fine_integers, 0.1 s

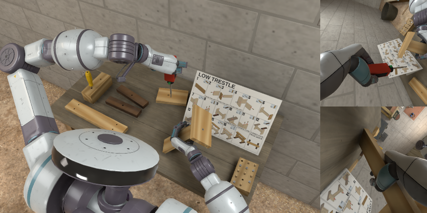R 635 44 125, 95 31 -1, -31 95 -2, 2, tips 22 43 149, 31 72 154, 5 58 154. L 623 109 493, 70 15 -70, -20 98 0, 35, tips 17 -29 153, 24 -84 153, 5 -84 153. Base. Camera -73 -300 1222, 53 36 -77, 51 -86 -4
63523,4449,12538,-2617,15643,2259,158,2166,4278,14947,3054,7180,15420,509,5772,15357,62308,10915,49347,-2361,23364,1033,3488,1746,-2862,15291,2427,-8379,15344,489,-8402,15290,0,0,0

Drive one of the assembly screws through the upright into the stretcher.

63501,4369,12624,-2591,15636,2238,0,2766,8578,12847,2954,4280,13920,709,4372,14457,63376,15805,49047,-1953,23395,861,1965,2392,-7863,13286,2940,-4793,13852,623,-6801,14684,-2,-19,-2
